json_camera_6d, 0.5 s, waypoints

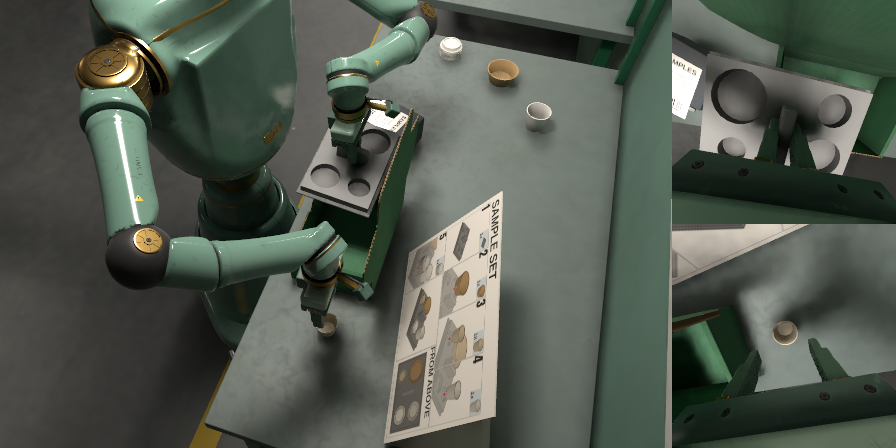R -22 157 1161, 3 56 83, -29 80 -53, 66. L 39 -151 1287, 9 58 81, -35 78 -52, 15. Base. Camera 1155, -2 -56 -83
{"right": {"position": [-0.022, 0.157, 1.161], "rotation": [0.957, 0.226, -0.183, -0.290, 0.796, -0.532], "gripper": 0.066}, "left": {"position": [0.039, -0.151, 1.287], "rotation": [0.932, 0.239, -0.271, -0.351, 0.782, -0.516], "gripper": 0.015}, "base": [0.000, 0.000, 0.000]}

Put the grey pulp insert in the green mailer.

{"right": {"position": [-0.020, 0.168, 1.178], "rotation": [0.957, 0.228, -0.177, -0.288, 0.797, -0.530], "gripper": 0.066}, "left": {"position": [0.028, -0.044, 1.256], "rotation": [0.933, 0.159, -0.324, -0.318, 0.785, -0.532], "gripper": 0.000}, "base": [0.000, 0.000, 0.000]}
